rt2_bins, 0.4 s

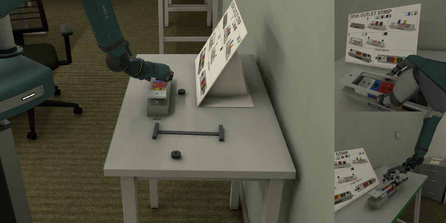R 95 626 927, -46 55 -70, 77 64 0, 36, tips 15 11 124, 15 79 125, 6 45 63. Base. Camera 1036 -334 1536, -60 64 -48, 73 68 -2

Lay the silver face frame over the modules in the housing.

0 128 128 118 128 128 128 199 128 128 128 128 128 128 128 128 128 128 128 128
